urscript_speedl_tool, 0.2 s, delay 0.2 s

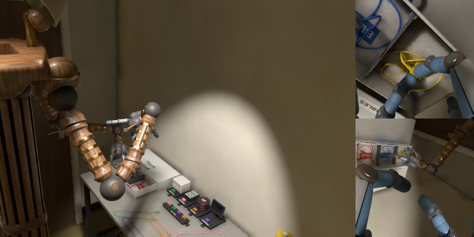R -209 740 1565, -43 69 59, 3 -64 77, 25, tips 0 -22 163, 144 0 160, 0 22 163, -146 0 157. L -350 1222 1975, 7 100 -5, -83 4 -55, 2, tips 0 12 164, 115 0 177, 0 -9 161, -115 0 177. Base. Camera 1277, 2 38 92, 100 -6 0

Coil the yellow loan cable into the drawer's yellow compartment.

speedl(in_tool([0.000, 0.000, 0.000, 0.00, 0.00, 0.00]), a=5) # right
rq_move(223) # right
set_thumb([0.000, 0.000, 0.000]) # right
set_index([0.000, 0.000, 0.000]) # right
set_middle([0.000, 0.000, 0.000]) # right
set_ring([0.000, 0.000, 0.000]) # right
speedl(in_tool([-0.030, 0.009, 0.038, -0.25, 0.12, -0.06]), a=5) # left
rq_move(255) # left
set_thumb([0.000, 0.000, 0.000]) # left
set_index([0.000, 0.000, 0.000]) # left
set_middle([0.000, 0.000, 0.000]) # left
set_ring([0.000, 0.000, 0.000]) # left
set_base([0.000, 0.000, 0.00])
